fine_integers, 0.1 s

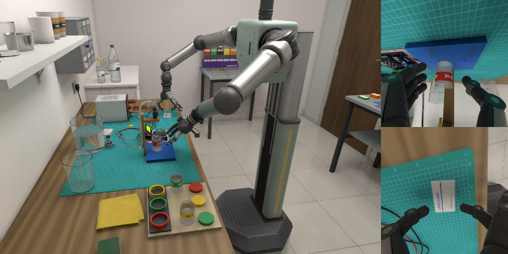R 486 -502 42, 0 0 -100, -99 12 0, 56, tips 0 -37 134, 23 103 129, 0 36 136, -23 99 133. L 514 29 88, 69 -18 -70, 24 97 -1, 69, tips 0 44 145, 23 -42 146, 0 -43 147, -23 -43 146. Base. Camera 613 1211 710, -15 -89 -42, -99 17 1
48629,-50221,4204,20816,-23509,2,5552,0,-3746,13405,2303,10300,12885,0,3576,13567,-2303,9864,13265,51405,2942,8774,2835,23369,-1261,6906,0,4396,14498,2303,-4245,14636,0,-4281,14659,-2303,-4274,14630,0,0,0

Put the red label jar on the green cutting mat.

48640,-50236,4181,20816,-23511,-4,5587,0,-3769,13402,2303,10293,12896,0,3603,13538,-2303,10273,12862,54101,2234,7992,2825,23380,-1272,6927,0,4413,14498,2303,-4195,14633,0,-4325,14696,-2303,-4247,14630,2,9,0
